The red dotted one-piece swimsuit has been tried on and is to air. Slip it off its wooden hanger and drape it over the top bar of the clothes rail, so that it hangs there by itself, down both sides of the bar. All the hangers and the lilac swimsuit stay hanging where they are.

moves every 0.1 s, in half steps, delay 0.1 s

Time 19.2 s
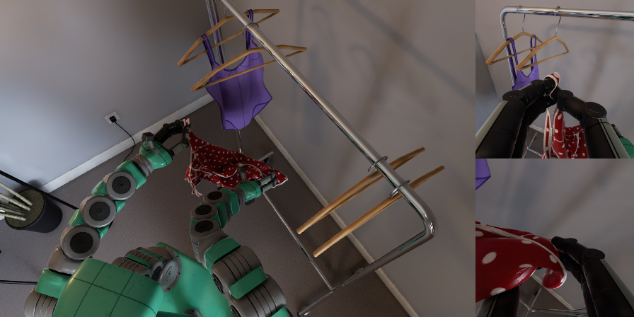C563 R501759360567543560571438465000t500488646i512503648m488504648e482694273 L443696371561517577579498438000t500500644i512496647m488499646e379691257

hold
L500500500
hold
hold
hold
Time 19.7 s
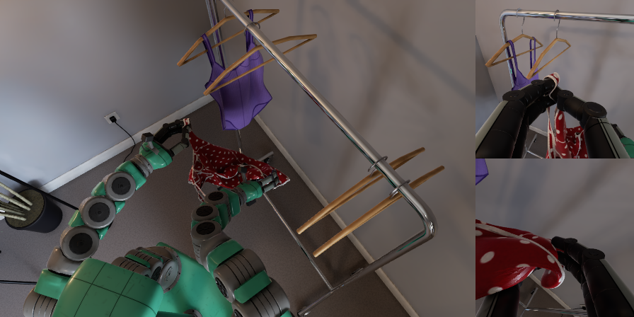C563 R502759359568543560570438466000t500488646i512503648m488504648e482694273 L443696371561517577579498438000t500500644i512496647m488499646e379691257

hold
hold
hold
hold
hold
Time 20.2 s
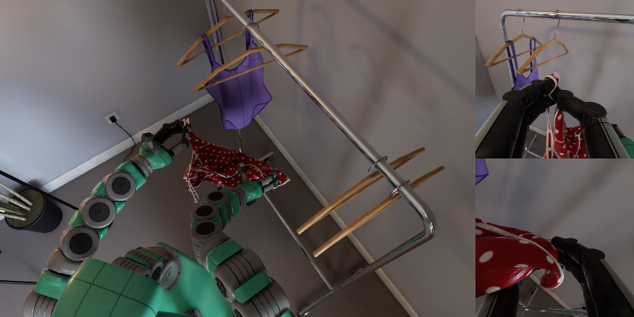C563 R502759359568543560570438465000t500488646i512503648m488504648e482694273 L443696371561517577579498438000t500500644i512496647m488499646e379691257

hold
hold
hold
hold
hold
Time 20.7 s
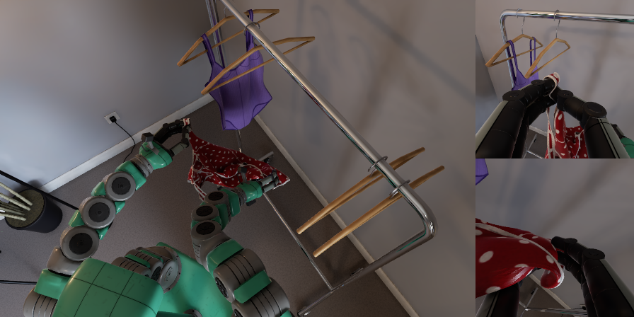C563 R502759359568543560570438465000t500488646i512503648m488504648e482694273 L443696371561517577579498438000t500500644i512496647m488499646e379691257

hold
hold
R505470496498496491500 L504488499502500499500
R512440493496488483500e508486460 L508474501503502497500
R515416487492484475500e517482442 L511464501505504496500
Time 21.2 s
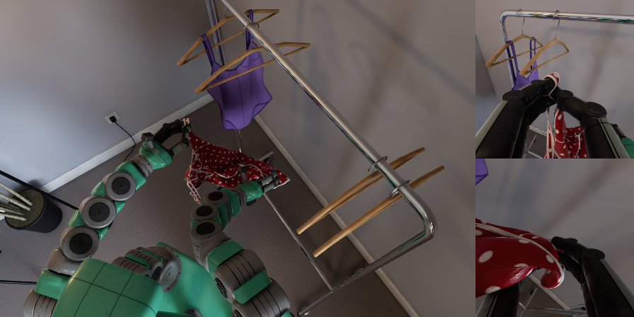C563 R502755359568541561568434468000t500488646i512503648m488504648e483692269 L444694370561516577579498438000t500500644i512496647m488499646e380691257

R518402485491482471500e524482435 L513460500506504495500
R518394485492480468500e526484434 L514454498506502495500
R521392485492482468500e524486435 L514452498509502495500
R521392485492482468500e523488437 L513452500509504495500m500519489
R521394485492484465500 L513454500506504495500
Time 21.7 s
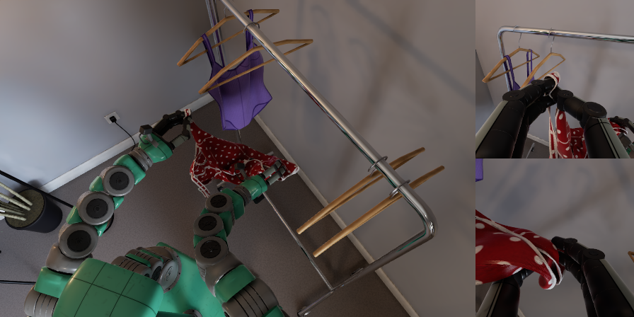C563 R507730355567529569554418483000t500489646i512503648m488504648e489689255 L447684371563511577577498436000t500500644i512496647m488499646e381688259

R522394482493484464500 L513456500506504495500
R522394482495484465500 L516456500508504494500
R521392485495486465500 L516454500508504494500
R520394486495486465500 L514454501509502495500
R520394483495488465500 L514456501509502495500
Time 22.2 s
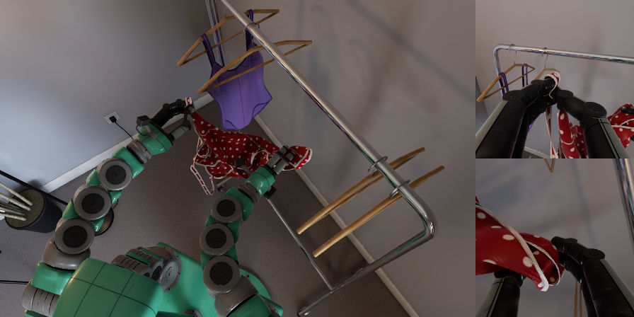C563 R513699351562513577525403496000t500489646i512503648m488504648e496686239 L451670371566504575575499434000t500500644i512496647m488498646e382685262

R522394482496488464500 L513456500508504494500
R521392485496490464500 L513454500508504494500
R524394485496490464500 L514452498508504494500
R527396488498492463500 L517452499508504494500
R532394489498494463500 L518454503506504495500
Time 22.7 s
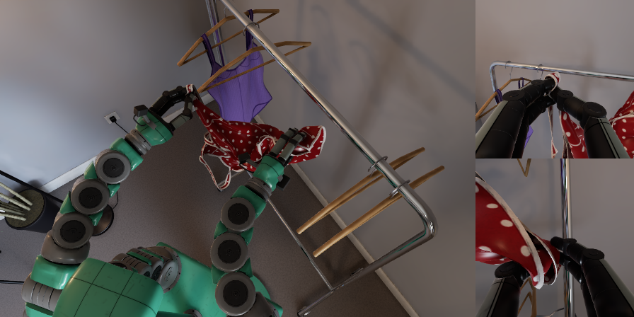C563 R519670347557499582494400503000t500491645i512502647m488503648e501683231 L455658370569497573573500431000t500500644i512496647m488498646e383681266

R533398493498498463500 L522454505506504495500
R539402496498502463500t500526485 L524452504508504494500
R545410501499504464500 L525452502509506492500
R550418507499506467500 L525454505508506494500
R563430513498512470500 L530456508508506494500
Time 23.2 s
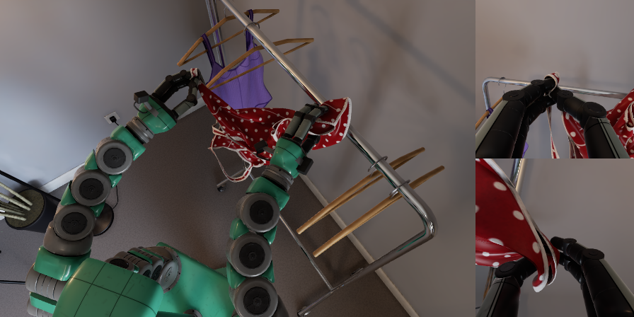C563 R528646346554486583465407507000t500491645i512502647m488503648e505680232 L461646371571490570571500429000t500500644i512496647m488498646e386678270

R568444522497518471500 L535456510508508494500
R576454528495522473500 L539458512508508494500
R581460531495524475500 L540460511506508492500
R583468535494526477500 L540460511506508492500
R585470536494526477500 L543462514506508495500
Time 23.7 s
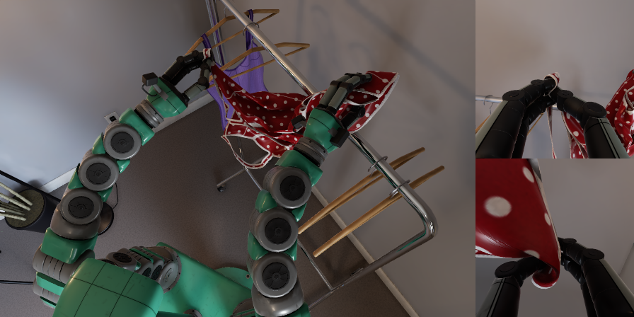C563 R549629352564475573444420521000t500491645i512502647m488503647e507676247 L472634374574483565566501425000t500500644i512495647m488498647e392674281

R582474539492526478500 L544466513506508495500
R580480540492526481500 L549472512506508495500
R569498539489522483500 L551486512506506498500
R555516540487518487500 L554502512504504502500
R542532541486514493500 L556516508504504505500
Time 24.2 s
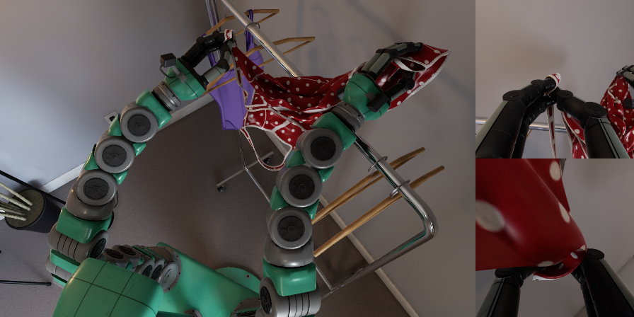C563 R568624361572470562438432539000t500491645i512502647m488503647e508676263 L483627377577480560562502421000t500500644i512496647m488498647e398672290

R530544543486510496500 L556526508502504506500
R521540532490506498500 L545526507502502506500
R515528521492504499500 L531518506501502504500
R509514511 L517508502
hold
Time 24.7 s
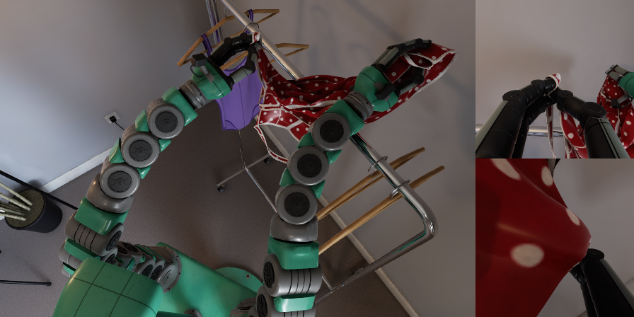C563 R576633369577474559440440552000t500491645i512502647m488503647e510678272 L496633379580483558560507420000t500500644i512496647m488498647e405673295

hold
hold
hold
hold
Rt500515492i500489493m500488493
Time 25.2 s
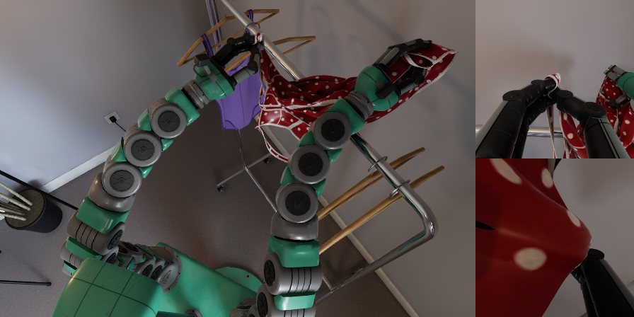C563 R576633369577474559440440552000t500491645i512502647m488503647e510678272 L496633379580483558560507420000t500500644i512496647m488498647e405673295

Rt500486501i500508500m500508500
Rt500478504
Rt500476505i500509500m500509500
Rt500476502i500511501m500511501
Rt500476500i500512501m500512501
